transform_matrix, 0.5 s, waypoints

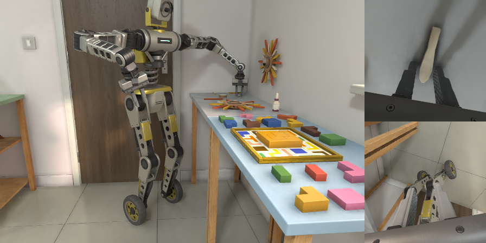R 382 -411 941, -8 39 -92, -30 -89 -35, 28. L 267 629 842, 0 0 -100, 82 58 0, 27. Base. Camera 1255 -1100 1145, -65 71 -26, 74 67 0
right matrix: 0.951 -0.299 -0.079 0.382 -0.246 -0.887 0.392 -0.411 -0.187 -0.353 -0.917 0.941; gripper: 0.028
left matrix: -0.579 0.815 -0.002 0.267 0.815 0.579 0.001 0.629 0.002 -0.001 -1.000 0.842; gripper: 0.027
base: 0.000 0.000 0.000

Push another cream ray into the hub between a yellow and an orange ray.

right matrix: 0.951 -0.299 -0.079 0.382 -0.247 -0.887 0.392 -0.411 -0.187 -0.353 -0.917 0.941
left matrix: -0.579 0.815 -0.001 0.268 0.815 0.579 0.002 0.628 0.002 0.000 -1.000 0.854; gripper: 0.015
